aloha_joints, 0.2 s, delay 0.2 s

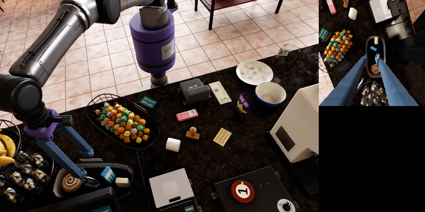R joints 62 63 29 0 88 -96, 484 -844 1096, 0 1 -100, 57 -82 -1, 52. Torso joints 249. Camera 957 -818 1847, -46 38 -80, 72 69 -9
[1.079, 1.106, 0.510, 0.002, 1.534, -1.681, 0.28, 0.249]

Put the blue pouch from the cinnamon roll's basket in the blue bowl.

[1.071, 1.111, 0.556, 0.003, 1.395, -1.601, 0.28, 0.249]
